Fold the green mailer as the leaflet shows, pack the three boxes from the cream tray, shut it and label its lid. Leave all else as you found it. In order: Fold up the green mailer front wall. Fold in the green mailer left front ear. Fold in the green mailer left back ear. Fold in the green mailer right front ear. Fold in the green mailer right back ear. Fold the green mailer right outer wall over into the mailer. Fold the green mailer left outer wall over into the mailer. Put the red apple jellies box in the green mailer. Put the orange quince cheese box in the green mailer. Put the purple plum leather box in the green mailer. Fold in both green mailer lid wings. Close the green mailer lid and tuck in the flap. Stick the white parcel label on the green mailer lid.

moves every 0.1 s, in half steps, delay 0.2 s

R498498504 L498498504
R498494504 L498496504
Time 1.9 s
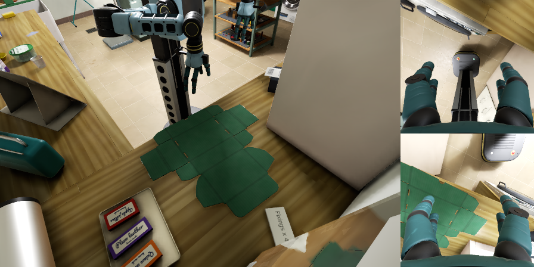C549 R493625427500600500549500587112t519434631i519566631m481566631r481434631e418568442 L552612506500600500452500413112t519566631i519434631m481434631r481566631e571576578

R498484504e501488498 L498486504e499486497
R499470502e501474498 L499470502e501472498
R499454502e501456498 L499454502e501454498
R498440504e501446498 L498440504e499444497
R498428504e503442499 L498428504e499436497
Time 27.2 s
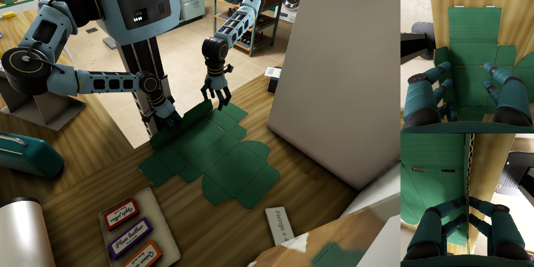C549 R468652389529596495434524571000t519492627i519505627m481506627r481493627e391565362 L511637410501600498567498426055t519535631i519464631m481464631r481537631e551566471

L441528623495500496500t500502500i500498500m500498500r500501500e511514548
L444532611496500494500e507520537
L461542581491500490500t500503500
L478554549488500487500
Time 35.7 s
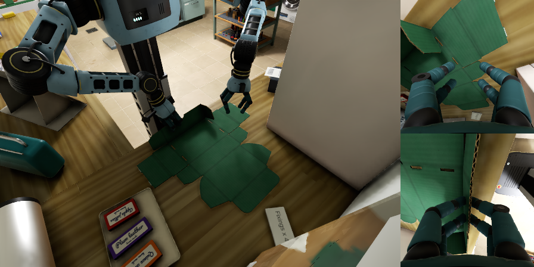C549 R468652389529596494434524572000t519493627i519505627m481505627r481493627e391565362 L530639397486597482598516513042t519529631i519471631m481471631r481529631e553572481

L534504481498456521500t500501500i500499500
R501504503503500499500 L530504484498454521500
R499502502503500497500 L529504486499456519500
R497496501507500494500 L522512487498462516500
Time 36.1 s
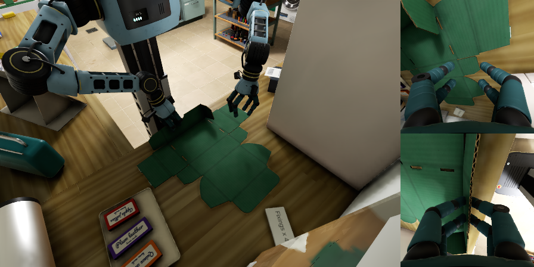C549 R468652389529596494434524572000t519493627i519505627m481505627r481493627e391565362 L535639393480595478589527536044t519530631i519470631m481470631r481530631e552573481

R496492500507498492500 L515520489497470514500
R494486498507498492500 L502540490499480508500
R494484498508500490500 L493560491
R494484498507500492500e478484500 L485576490
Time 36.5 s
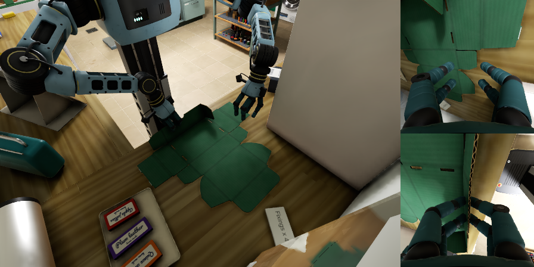C549 R468652389530595496435524572000t519493627i519505627m481505627r481493627e388565362 L539641391476593473577535553045t519530631i519470631m481470631r481530631e552575481

R494488500507500494500 L483580489
R496492498504500495500 L486560492
hold
R499498502
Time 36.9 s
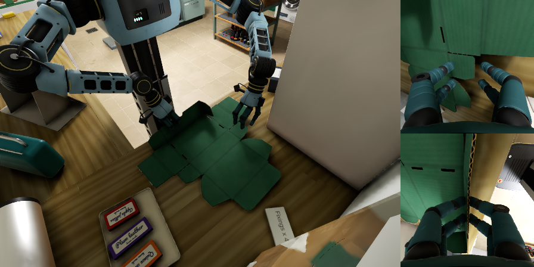C549 R467649388535594500436524573000t519492627i519505627m481505627r481493627e385563362 L538652388476593471572537558045t519530631i519470631m481470631r481530631e549580478

hold
hold
L499500502
hold
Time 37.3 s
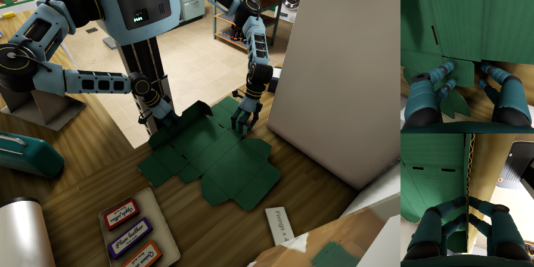C549 R467649388536593501436524573000t519492627i519505627m481505627r481493627e384563362 L537656388476593471572537558045t519530631i519470631m481470631r481530631e547582477

hold
R498498504
hold
hold
R497500503
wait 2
L485498490
L472498478
R501500503500500500500 L464496472
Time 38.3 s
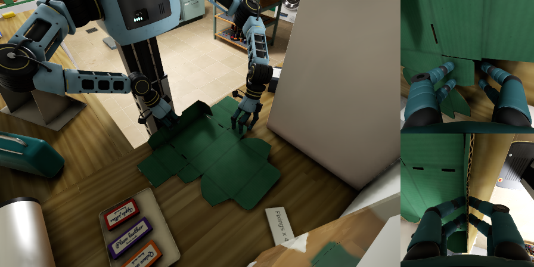C549 R467649388536593501436524573000t519492627i519505627m481505627r481493627e384563363 L537656387476593471572537558045t519530631i519470631m481470631r481530631e547582477

R501504503499500502500 L467492474
R502510505495500507500 L471478480
R505514509492498510500 L475464481
R507518509492498510500 L471454480r500498499
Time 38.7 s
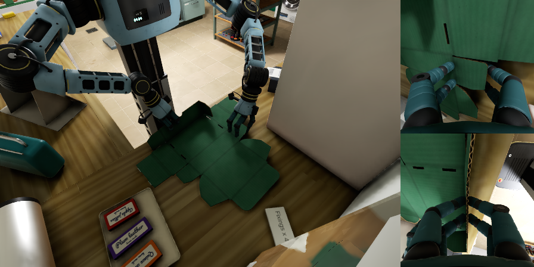C549 R467649388535594500436524573000t519493627i519505627m481505627r481493627e384563362 L532656383476593471572537558045t519531631i519470631m481470631r481532632e545582473

R507518509492498510500 L467452474499500502500
L460462466503500503500r500498499
L456476460508500507500
L451492456510500508500t500499500r500498500
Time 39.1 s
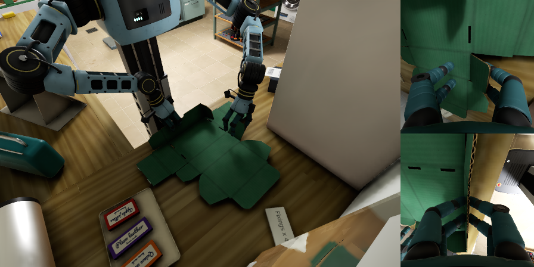C549 R468652389530595496435523572000t519493627i519505627m481505627r481493627e389565362 L528649379476593471572537558046t519531631i519470631m481470631r481531631e545580470

R502506501500498500500 L449504456508500507500
L452518459
Rt500517491i500468474r500534472 L457530463
L464540470t500499500r500498500
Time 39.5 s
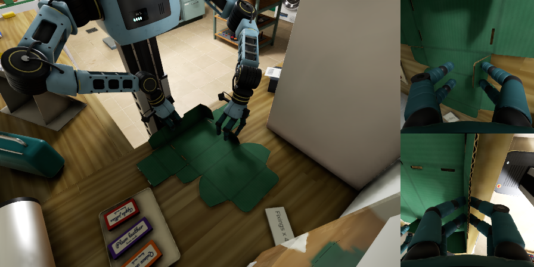C549 R468652389529596495435524572000t519493627i519505627m481505627r481493627e390565362 L520648372472593476571537560046t519531631i519470631m481470631r481531631e539580462

L474544479
L486534488
L493518497
L501498503r500501500
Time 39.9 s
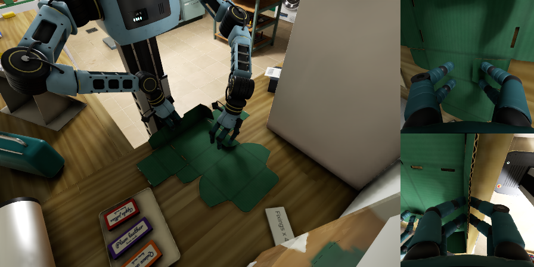C549 R468652389529596495435524572000t519493627i519505627m481505627r481493627e390565362 L514654367471593476570538560045t519531631i519470631m481470631r481530631e531581455

L506484507
L514466514
L523448522
L533440531
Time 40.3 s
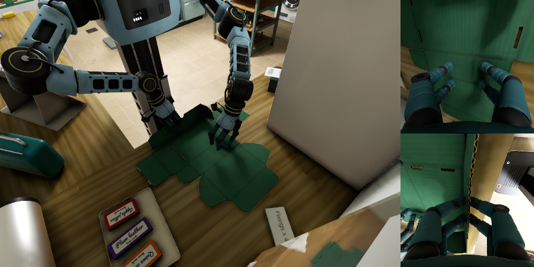C549 R468652389529595495435524572000t519493627i519505627m481505627r481493627e390565362 L514654367472593476570537560044t519530631i519470631m481470631r481530631e530582454

L538436535
L541438536
L538440535
L529456525
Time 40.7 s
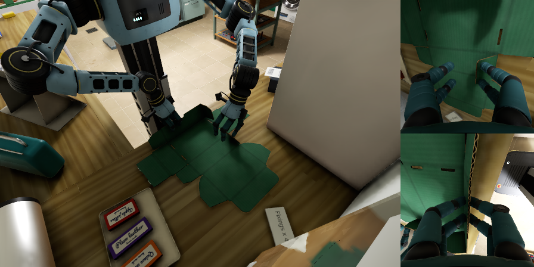C549 R468652389529596495435524572000t519493627i519505627m481505627r481493627e390565362 L519644372472593475570537560045t519530631i519470631m481470631r481530631e538579460

hold
hold
hold
hold
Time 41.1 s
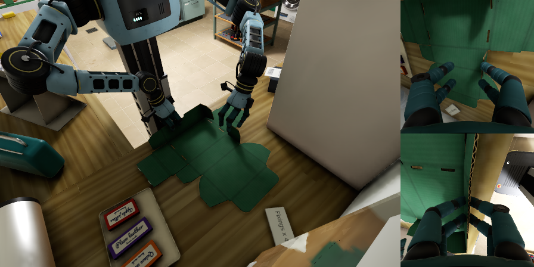C549 R468652389529596495435524572000t519493627i519505627m481505627r481493627e390565362 L523638375472593475570538560045t519530631i519470631m481470631r481530631e543576465

hold
hold
L479500520499514493500
L460500535494528487500t500499500i500501500m500502500r500499500
L446500549494540483500m500500499e518492525
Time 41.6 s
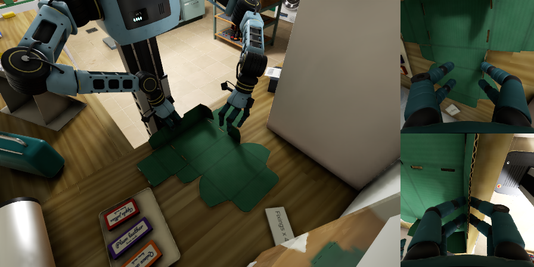C549 R468652389529596495435524572000t519493627i519505627m481505627r481493627e390565362 L523637375471593476570538560045t519530631i519470631m481470631r481530631e544576465

L442500552492544482500m500502500
L443500550493544480500i500501500m500500499
L442500548493544480500t500499500m500501500
L444500547495544481500i500501500r500499500
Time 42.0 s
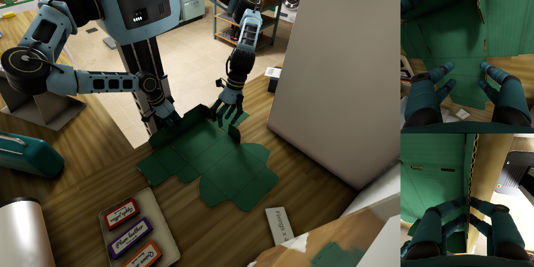C549 R468652389529596495435524572000t519493627i519505627m481505627r481493627e390565362 L517637380475594477581534548043t519529631i519470631m481471631r481529631e546575468

L447500545495544481500
L450500542495544481500t500496499i500507499m500506499r500494499
L453500541493544480500t500499500i500501500m500500501r500499500
L454500540493544480500t500496499i500506499m500506499r500494499
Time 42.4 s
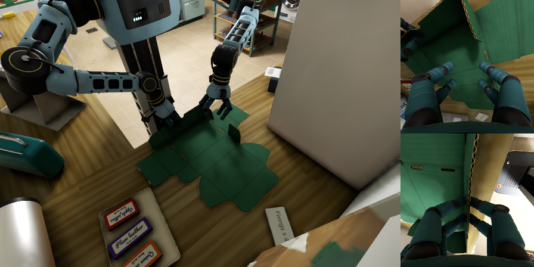C549 R468652389529596495435524572000t519493627i519505627m481505627r481493627e390565362 L507638389481596479595524522042t519529631i519471631m481472631r481529631e548574470

L455500538493546480500t500499500i500501500m500501500r500499500
L457500537493544480500t500501500i500499500m500499500r500501500
L459500533493544480500t500501501i500498501r500502501
L461502532495544481500
